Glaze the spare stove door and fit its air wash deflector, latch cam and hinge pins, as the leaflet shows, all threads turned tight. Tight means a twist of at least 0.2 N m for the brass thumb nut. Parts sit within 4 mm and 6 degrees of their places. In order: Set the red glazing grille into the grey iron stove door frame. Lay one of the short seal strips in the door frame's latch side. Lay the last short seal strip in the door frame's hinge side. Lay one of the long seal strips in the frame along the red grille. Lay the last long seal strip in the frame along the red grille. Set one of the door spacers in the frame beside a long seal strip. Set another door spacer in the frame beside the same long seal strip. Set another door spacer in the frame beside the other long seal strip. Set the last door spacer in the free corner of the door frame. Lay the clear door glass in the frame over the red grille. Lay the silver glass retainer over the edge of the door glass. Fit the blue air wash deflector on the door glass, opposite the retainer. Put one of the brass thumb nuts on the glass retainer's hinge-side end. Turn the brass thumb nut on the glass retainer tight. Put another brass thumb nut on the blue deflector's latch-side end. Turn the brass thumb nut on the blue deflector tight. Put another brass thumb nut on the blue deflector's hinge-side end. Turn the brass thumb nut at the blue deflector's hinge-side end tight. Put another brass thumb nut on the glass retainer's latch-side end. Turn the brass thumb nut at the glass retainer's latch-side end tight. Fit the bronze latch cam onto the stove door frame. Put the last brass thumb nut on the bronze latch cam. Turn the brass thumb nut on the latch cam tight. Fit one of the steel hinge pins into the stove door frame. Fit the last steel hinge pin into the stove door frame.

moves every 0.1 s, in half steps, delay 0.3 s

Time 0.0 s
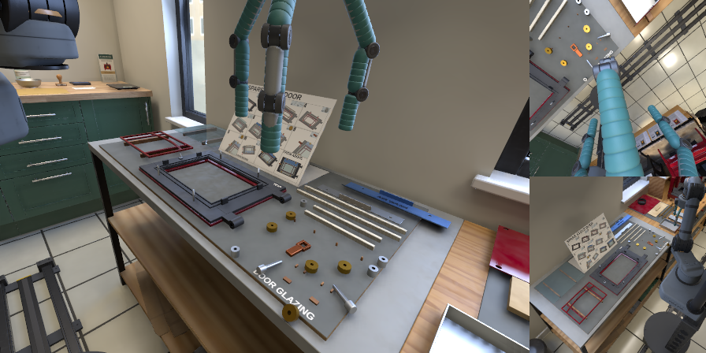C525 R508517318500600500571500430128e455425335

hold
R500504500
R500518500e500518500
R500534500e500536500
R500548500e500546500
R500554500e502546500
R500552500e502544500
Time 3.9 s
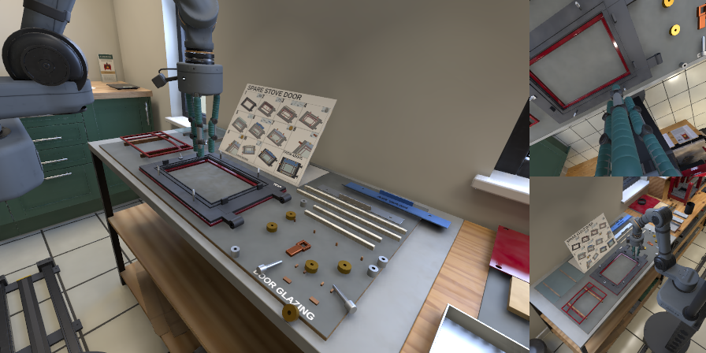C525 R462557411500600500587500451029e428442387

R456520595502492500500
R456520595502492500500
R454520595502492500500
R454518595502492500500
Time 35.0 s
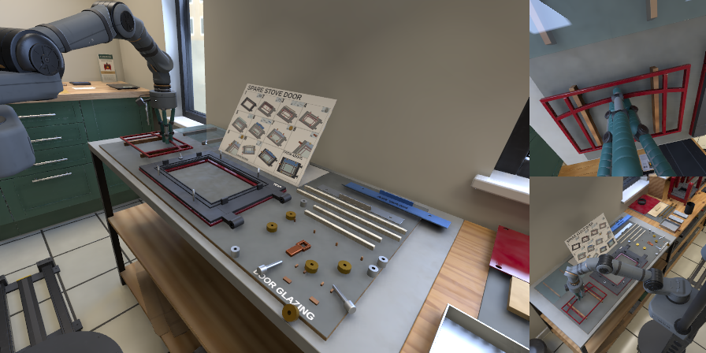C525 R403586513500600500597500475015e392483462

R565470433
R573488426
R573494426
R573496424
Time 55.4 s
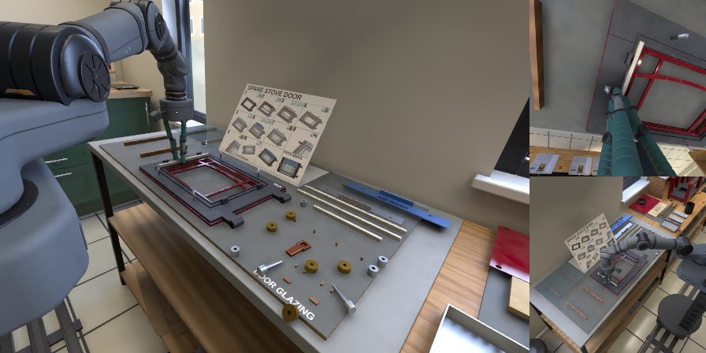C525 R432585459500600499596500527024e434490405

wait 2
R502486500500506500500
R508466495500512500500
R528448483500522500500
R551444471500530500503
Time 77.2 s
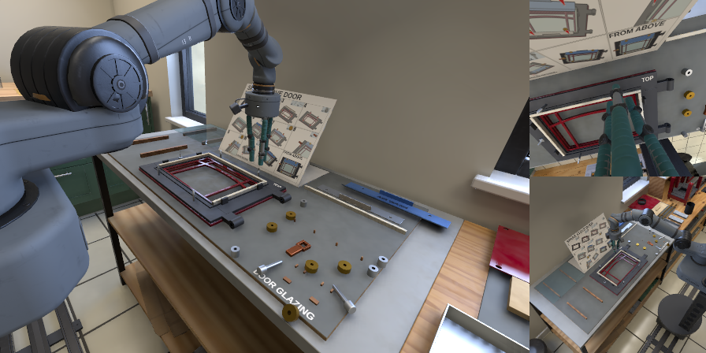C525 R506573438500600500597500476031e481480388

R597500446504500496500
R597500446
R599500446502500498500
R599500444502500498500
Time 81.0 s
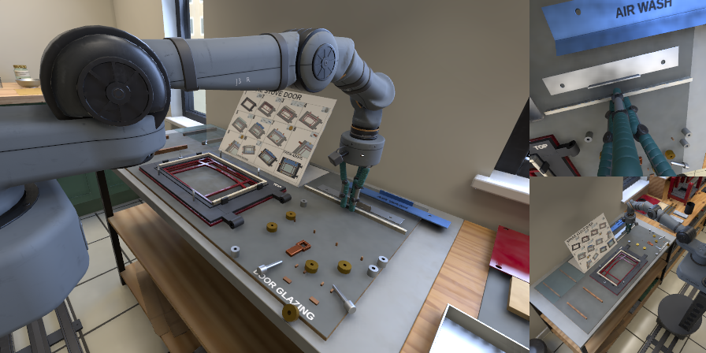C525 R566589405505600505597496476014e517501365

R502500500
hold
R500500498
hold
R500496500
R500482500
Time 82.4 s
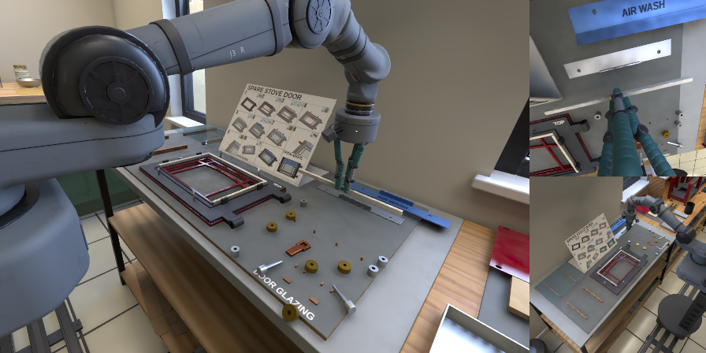C525 R554574406505600505597497476014e509480366

R394500509496500504500
R392500509
R393500511
R395500511496500504500
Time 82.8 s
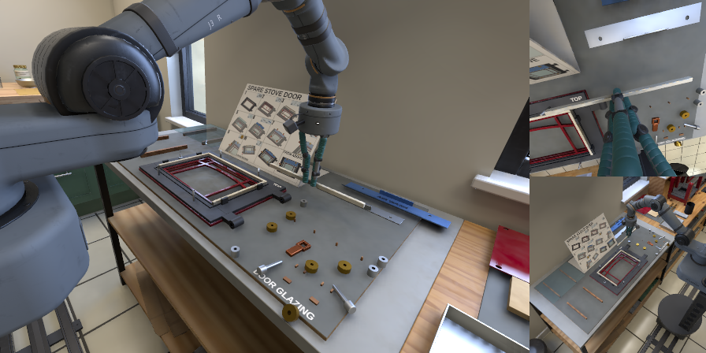C525 R531573408503600504597498476014e496467369

R395500511
R395500511
R395500511498500502500
R393500511496500502500
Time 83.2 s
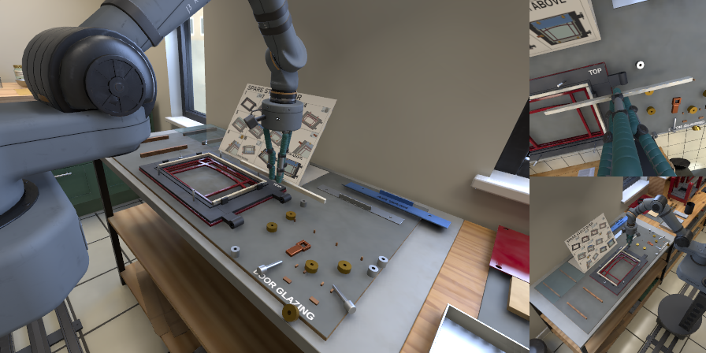C525 R508573410502600502597499476014e483460372

R395500511
R395500511
R397498511
R395500511502500500500
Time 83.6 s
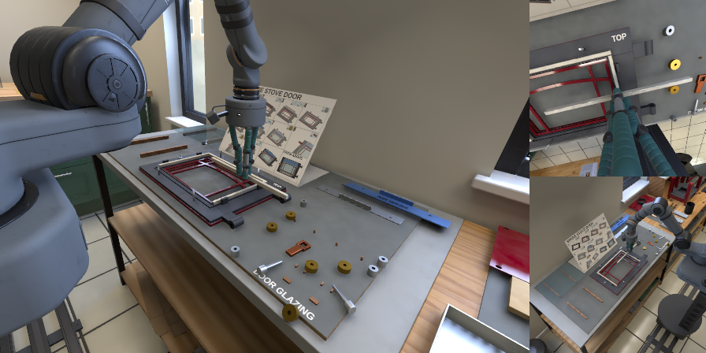C525 R485574412501600501597499476014e468456375

R395500513
R395500511502500500500
R399502510502500500500
R420516508
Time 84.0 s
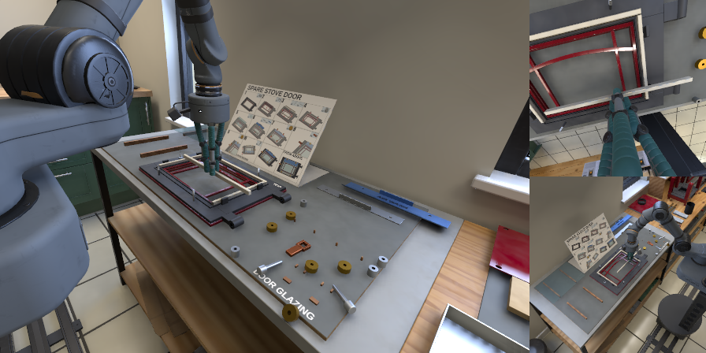C525 R463573414502600502597499475014e453454378

R446528508502500500500
R474530503
R492524501
R498516500
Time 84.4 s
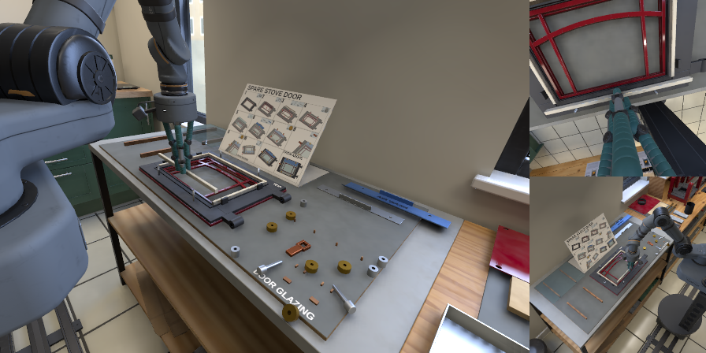C525 R445577416503600503597498475014e442454381

R500508500
R500504500
hold
hold
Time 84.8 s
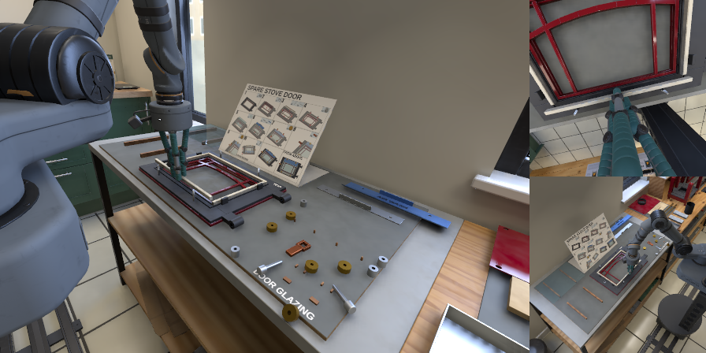C525 R444580416502600503597499475014e441456383

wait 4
R502502498
R504506498498500500500
R504508498
R502510500
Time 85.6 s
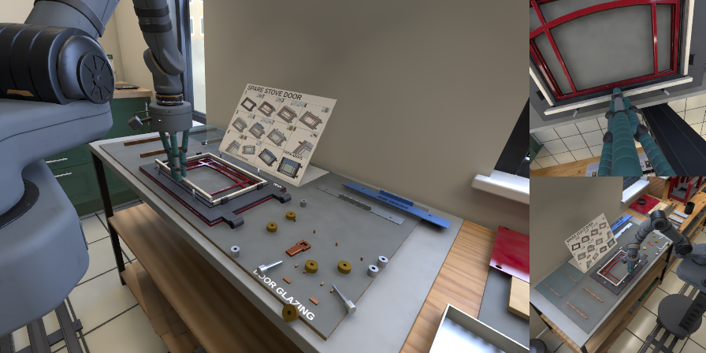C525 R444581416502600503597499475014e441456384

R500510500
R500512498
R500512498
R500510500
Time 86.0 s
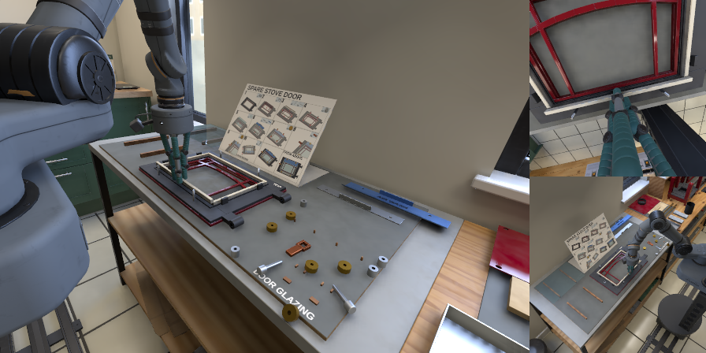C525 R445583416502600502597499475014e442458385

R500508500
hold
hold
hold
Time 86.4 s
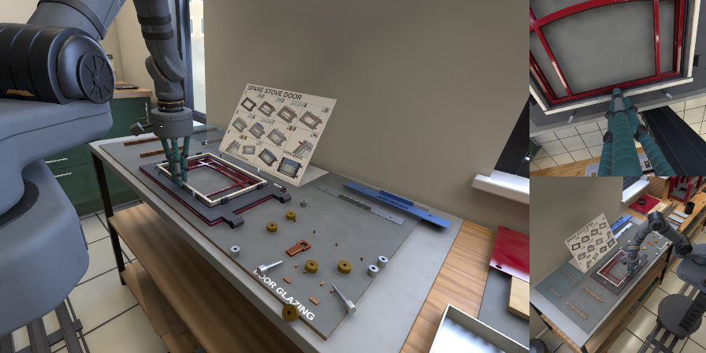C525 R445585416502600502597498475014e441459386

hold
hold
R500502500500498500514
hold
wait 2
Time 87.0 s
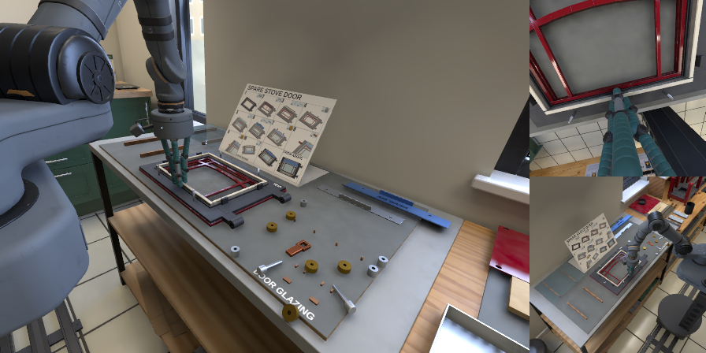C525 R445585416502600503597499475014e442459386

R500500500
hold
hold
hold
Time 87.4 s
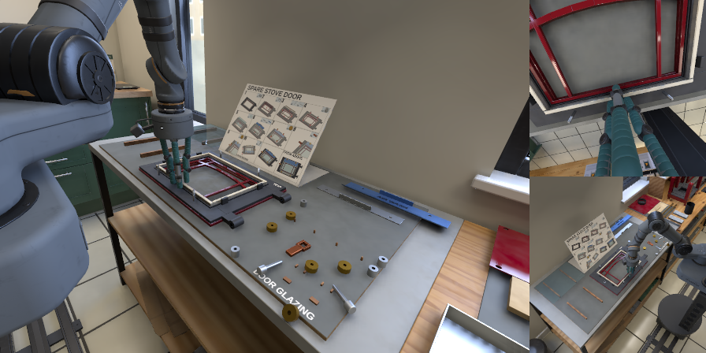C525 R445585416502600503597499476028e442459387

R502484498
R505464493
R516450478498500500500
R530446459498500500503
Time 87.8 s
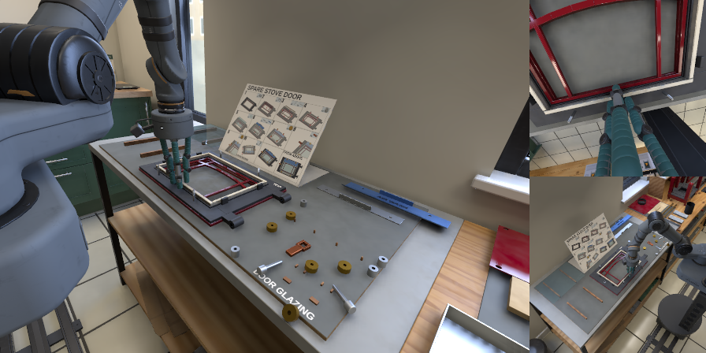C525 R445585415502600503597499476028e442458386

R546462439498502502503
R556482424e535472452
R562496417
R560500415496500500500
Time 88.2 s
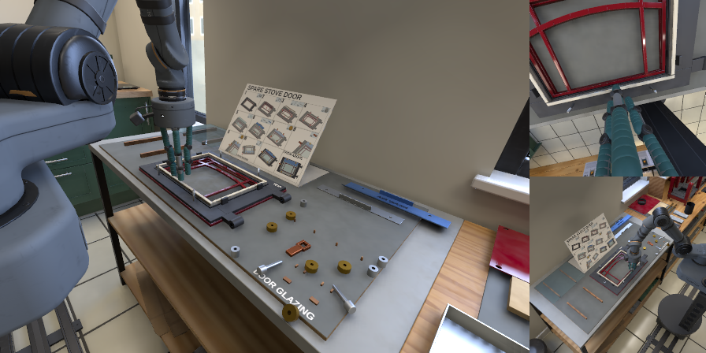C525 R449574409502600503597499476031e446450375

R562500417
R560500421
R544500441498500500500
R525500465
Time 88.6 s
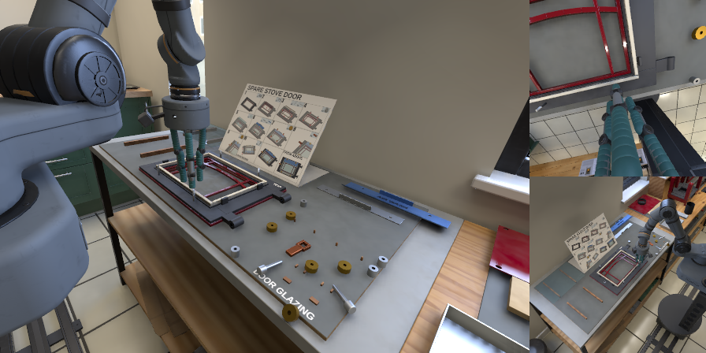C525 R462573392501600501597500476031e456446366

R516500478e498500496
R516500478498500500500e488502497
R516500476e493502493
R515500474e499504490
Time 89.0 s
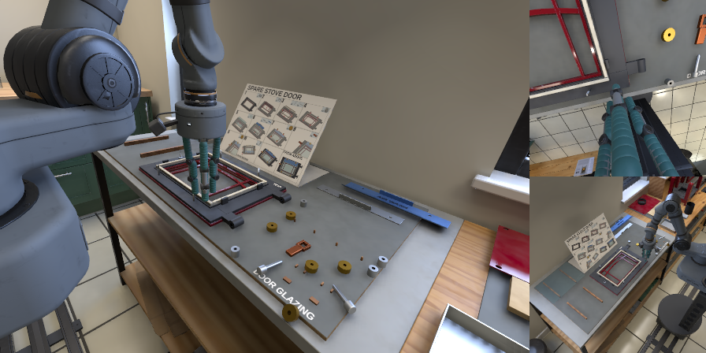C525 R471573381500600501597500476031e461445361

R518500476e503502490
R526500463e508500481
R544500439498500498500e521500470
R558500422e532502459
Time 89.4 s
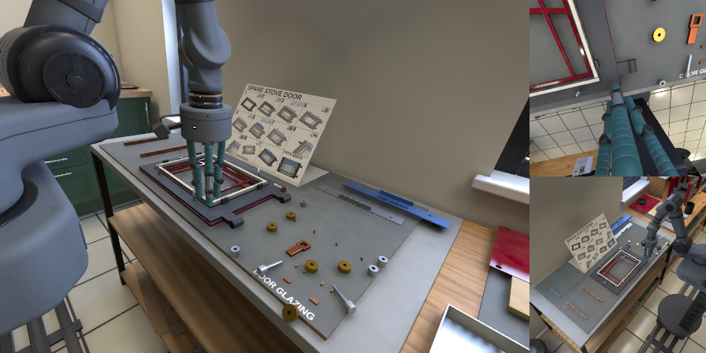C525 R474573376500600501597501476031e461445358

R564502415e535506454
R555508426e536510462
R539522446e538518478
R523528467e533522493
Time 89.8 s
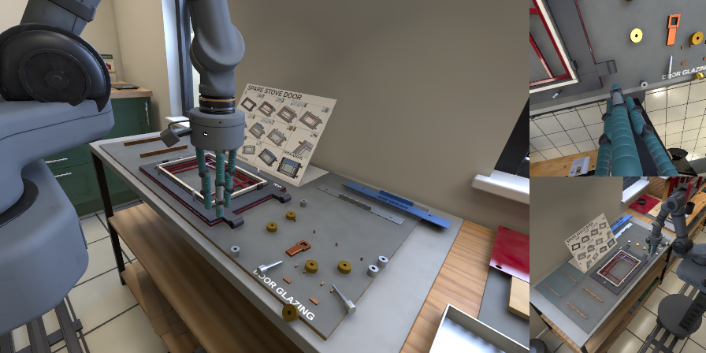C525 R484573363500600501597500476031e467445350

R511526485e524522502
R504520496e511516505
R502512500e498512504
R502506500
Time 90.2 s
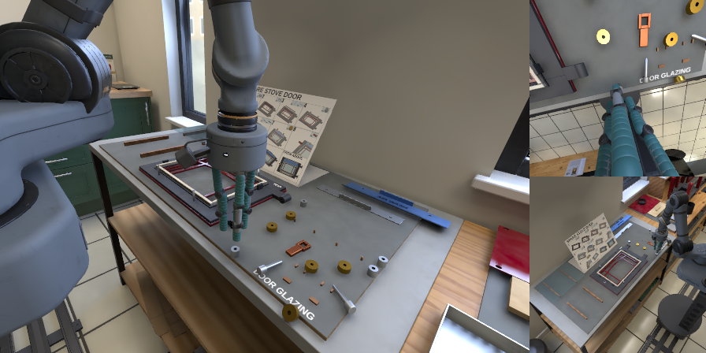C525 R492578353500600500597500476031e474449347

hold
hold
hold
hold
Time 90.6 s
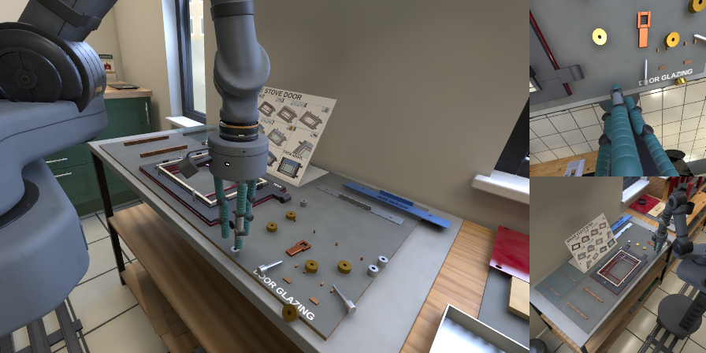C525 R492580353500600500597500476031e475451347

hold
R500516500
R500530498e515524505
R500536498e513532505
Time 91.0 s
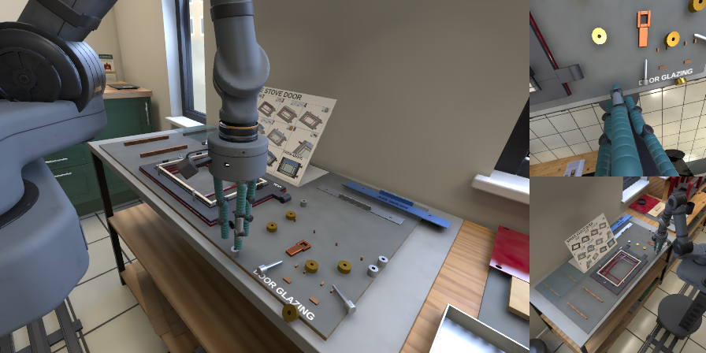C525 R492580353500600500597500476031e475451347

R498530498e506530503
R498518500500500500500e506516503
Re502508502
R502500500
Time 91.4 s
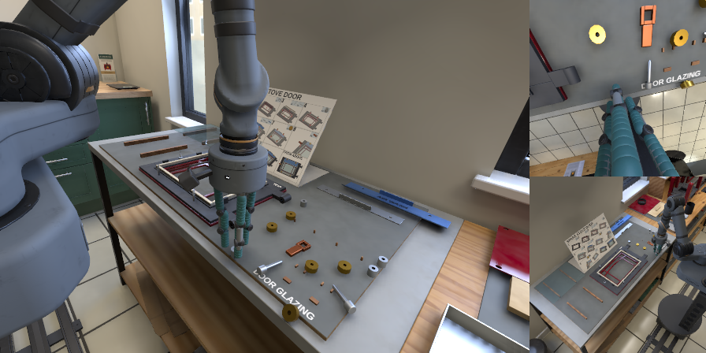C525 R492587352500600500597500476031e478456348

R500500498500500500469
hold
R500500500
hold
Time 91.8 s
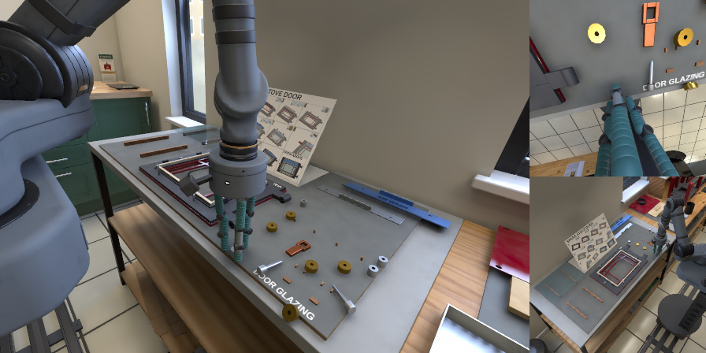C525 R492588352500600500597500476031e478457348

hold
hold
hold
hold
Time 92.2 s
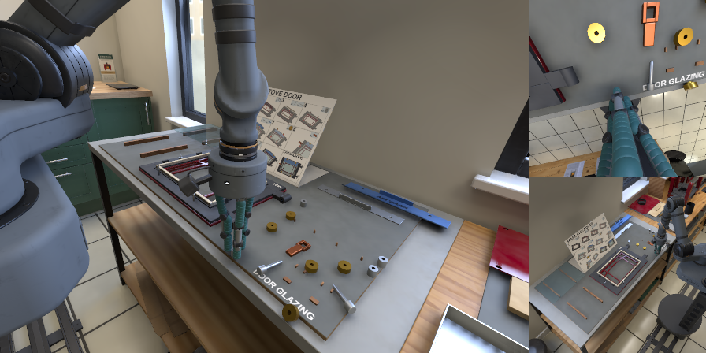C525 R492588352500600500597500476017e478457348

hold
hold
R500480500500496500500e481490496
R498458502500492500500e459472492
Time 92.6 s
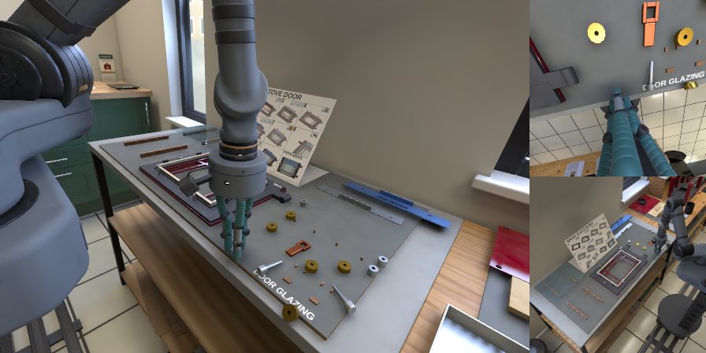C525 R492588352500600500597500476016e478457348

R493436507500488500500e437458490
R486426518500482500500
R468436539498478500500
R450456563498478502500
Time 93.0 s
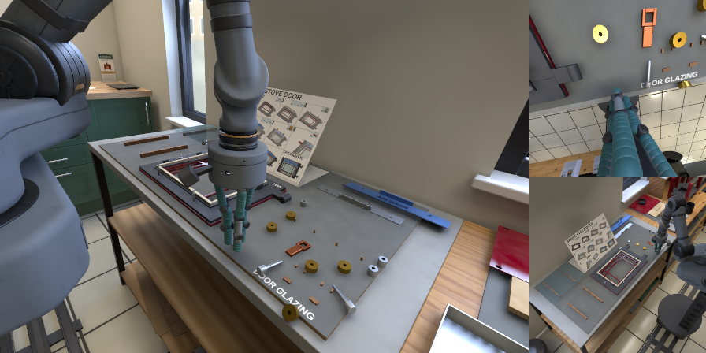C525 R491580353500600500598500481016e470452347

R436478579500480502500
R430494586500480500500
R428500586502482500500
R428500586502484502500
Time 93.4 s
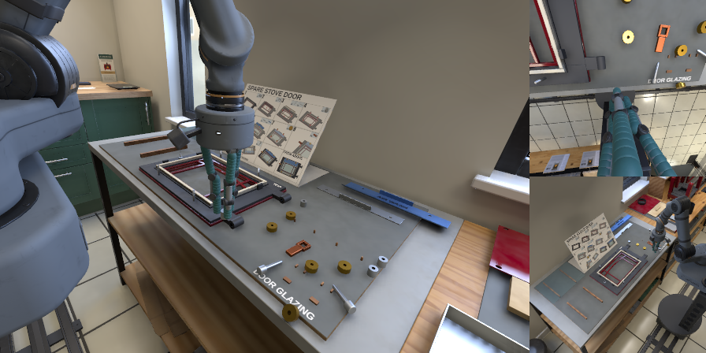C525 R482570365500600499600500496016e455446351

R429500588502476502500
R430502586502466502500
R431500588502464502500
R431500588502466502500
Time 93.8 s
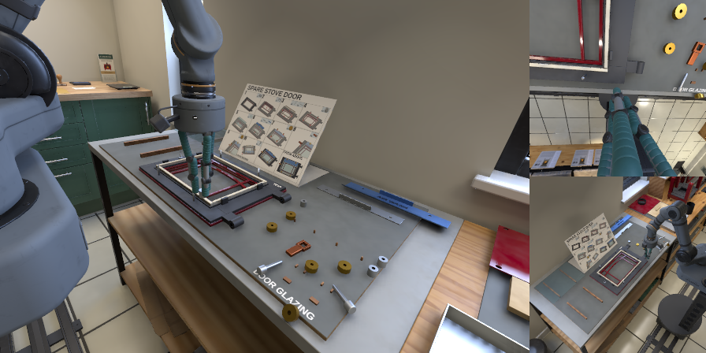C525 R468570380500600499600500508016e446447357

R428500586502466502500
R428500586502466502500
R429500588502468500500
R430502586502470500500
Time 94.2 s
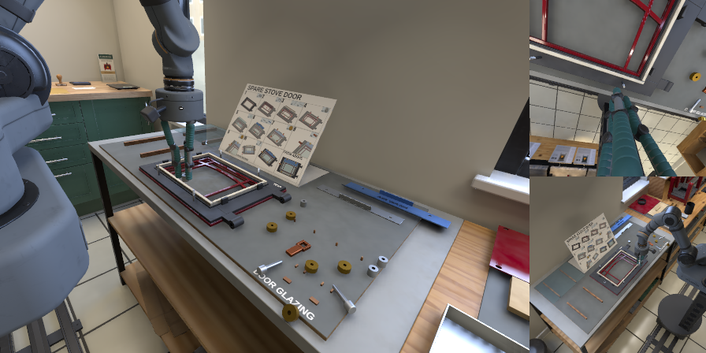C525 R451570401500600499593500537016e435450369

R430502586502468502500
R432500583502468502500e462532540
R441500574502472502500
R452504561502476502500
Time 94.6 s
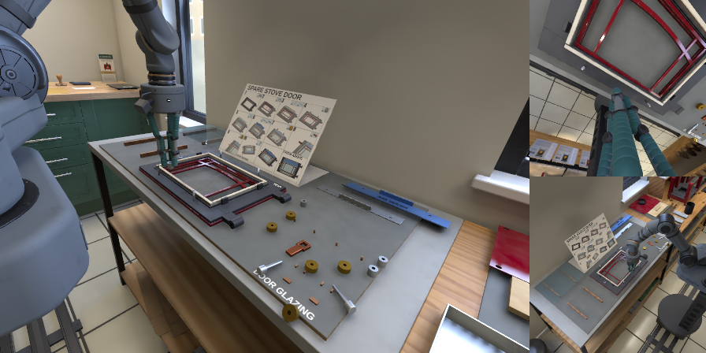C525 R436570419501600499582500558016e426455379

R470508541502486502500
R484510522502494502500
R493510511
R498508504
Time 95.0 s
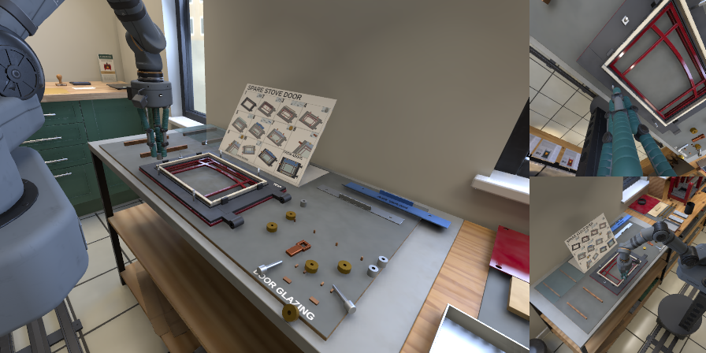C525 R425571432500600499571501571016e421462386

hold
hold
hold
hold
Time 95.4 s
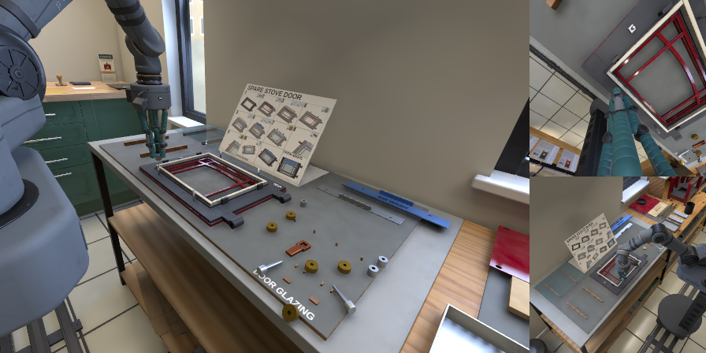C525 R424572433500600500570500571016e421463387

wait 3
R500502498
R499504494
R499506492
R499506492
R499506492
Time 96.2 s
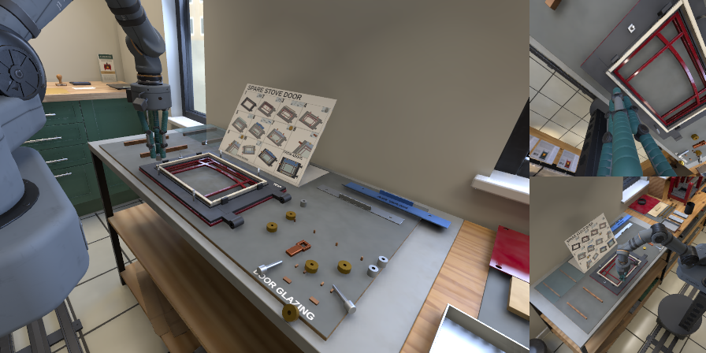C525 R424572433500600500570500571016e421463387

R501506492500500498500
R501508494
R500508496
R500510498
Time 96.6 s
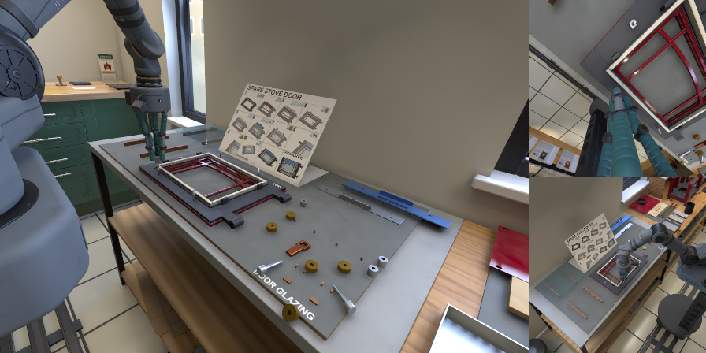C525 R424574431500600500570500571016e420462387

R500510500
R500510500
R500510500
R500510500
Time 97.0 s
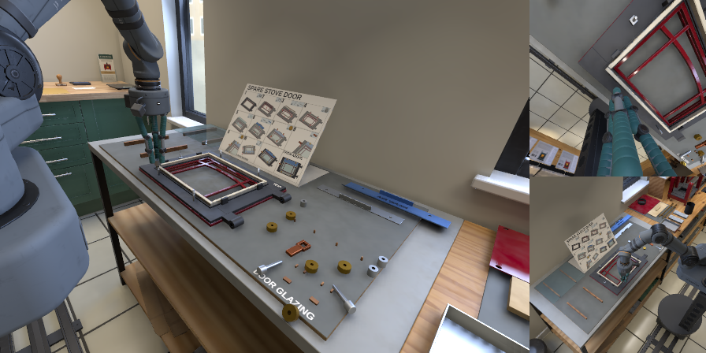C525 R424576431501600500570500571016e420463387

R500510500
R500510500
R500510500
R500510500
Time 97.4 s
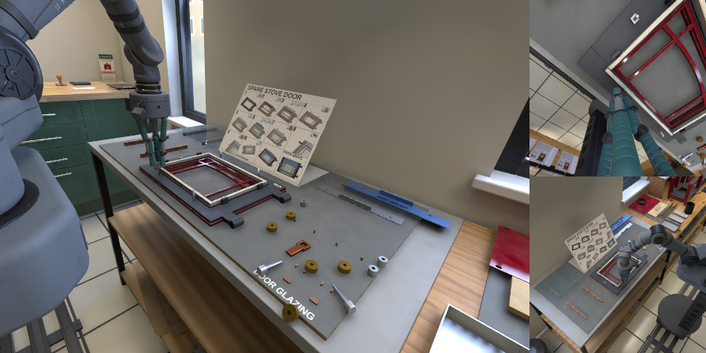C525 R424578431501600500570500571016e420465388

R500512500
R500500502
R500500500
hold
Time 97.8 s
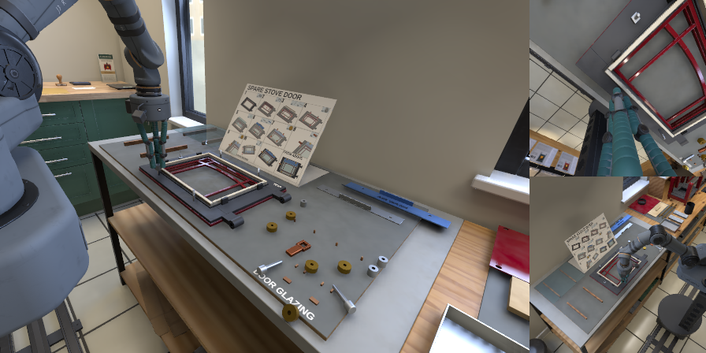C525 R424579431501600500570499571016e420465389

hold
hold
hold
R500500500
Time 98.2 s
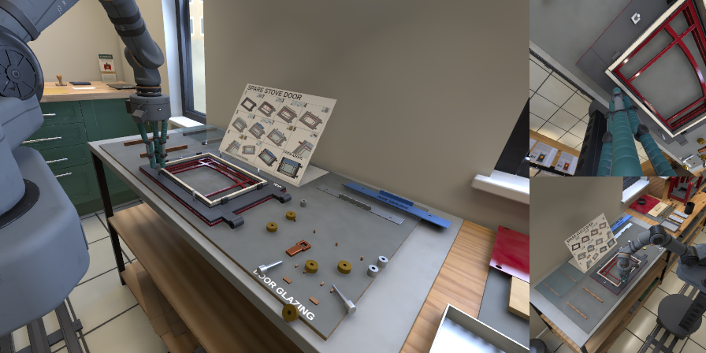C525 R424579431501600500570500571016e420465389

R500502500
R500504500
R500506502
hold
R498504500
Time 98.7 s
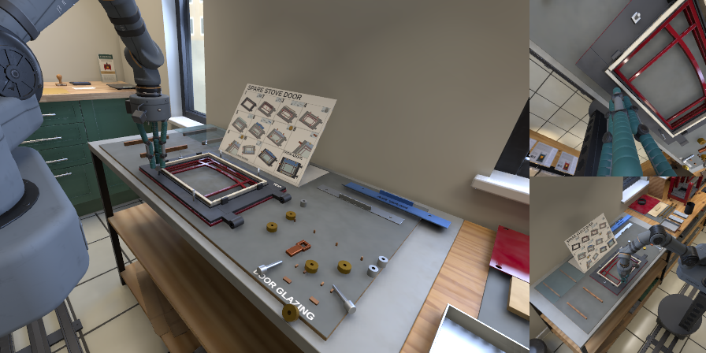C525 R424580431501600500570500571016e420465389

R498504498
R498504498
R500504498
R502504498
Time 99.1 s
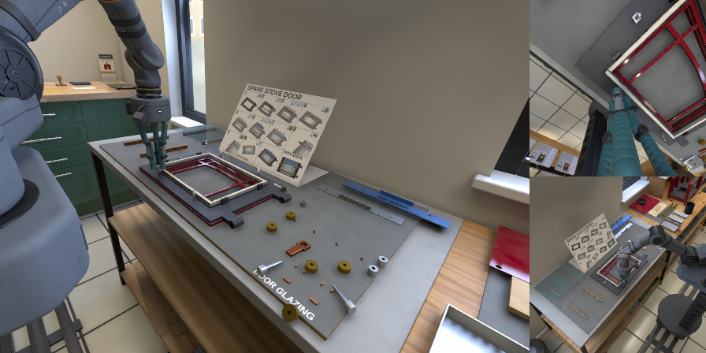C525 R424581431501600500570500571016e420466389

R502504498
R502504498
R502504500
R502504500
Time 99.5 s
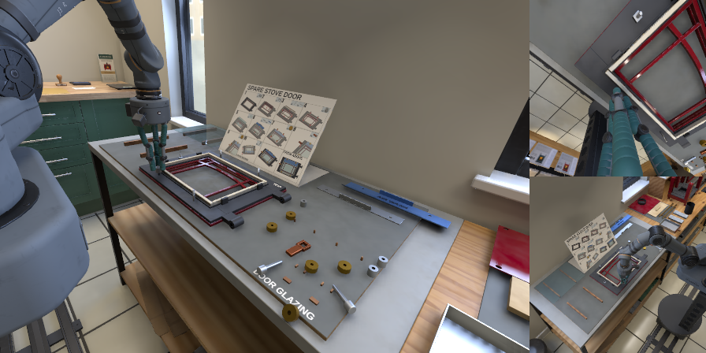C525 R424581431501600500570500571016e420466389

R502504500
R500504502
hold
hold
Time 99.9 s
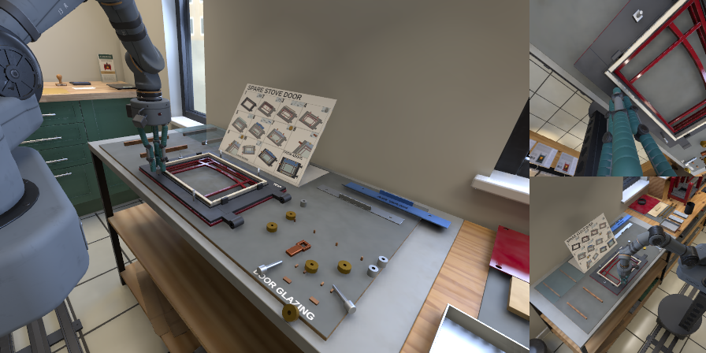C525 R424582431501600500570500571016e420467390

hold
R498500500
R498504500
hold
hold
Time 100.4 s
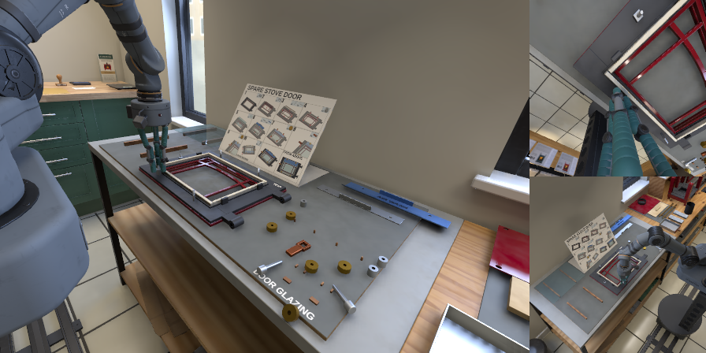C525 R424583431501600500570500571016e420467390

hold
R500500500500500500510
R500500500500500500509
hold
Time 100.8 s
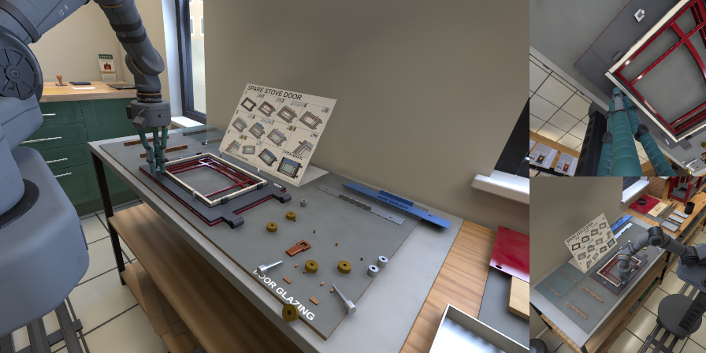C525 R424583431501600500570500571016e420467390

hold
hold
hold
R504482500
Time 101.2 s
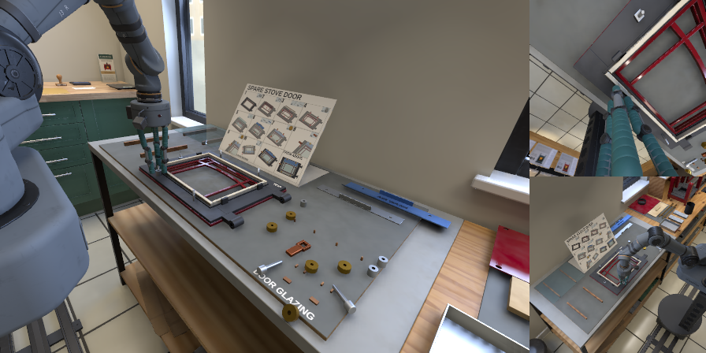C525 R424583431501600500570500571025e420467390

R512462497
R541454490
R571460483500500500505
R596474478
R604492475
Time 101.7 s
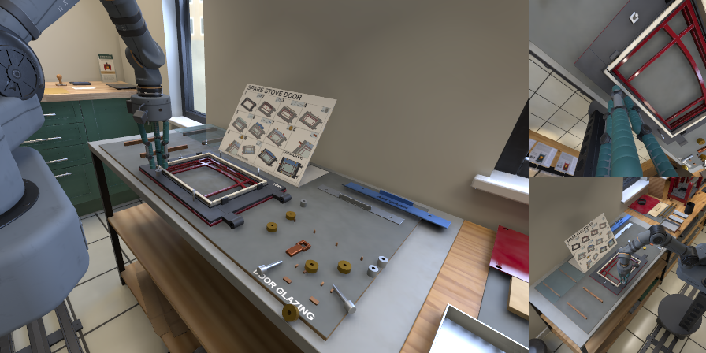C525 R427577430501600500570499571025e422463387

R608500473
R608500473
R610500475500500500500
R610500473
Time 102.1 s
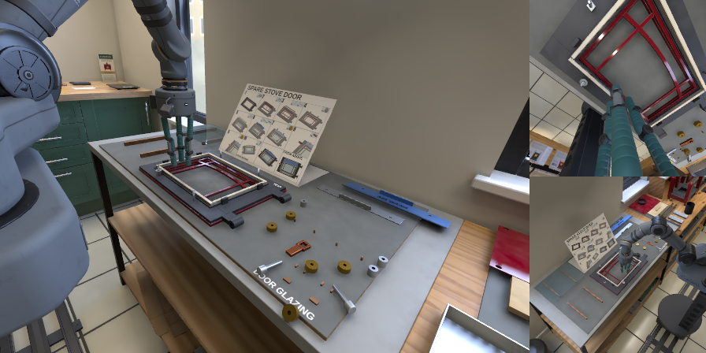C525 R449574425501600500570500571030e436460384

R608500473
R608500473
R608500475
R608500475
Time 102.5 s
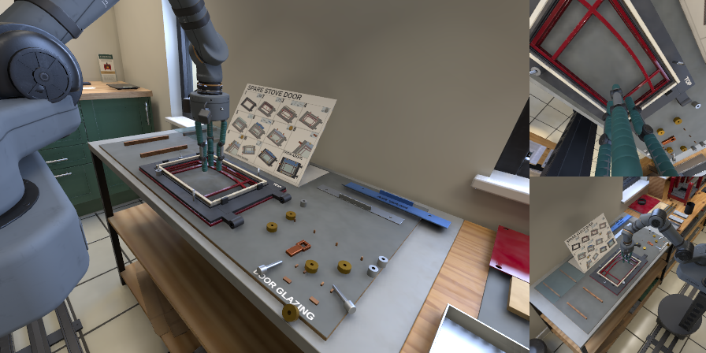C525 R472574420500600500570500571030e452460381

R608500473e567520485
R608500473
R608500473
R608500475
